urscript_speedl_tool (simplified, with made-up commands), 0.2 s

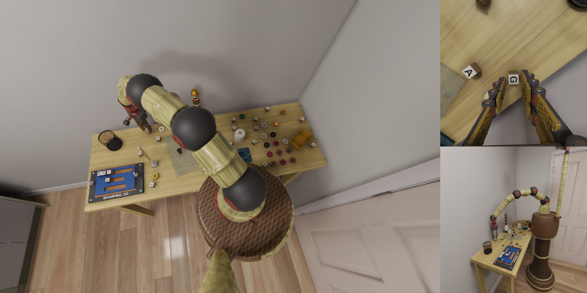R -454 1009 609, 0 100 0, -89 0 46, 29. Camera 1067, 0 90 43, 100 -1 0

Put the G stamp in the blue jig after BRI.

speedl(in_tool([0.001, 0.003, 0.049, 0.00, 0.00, 0.00]), a=5)
rq_move(200)
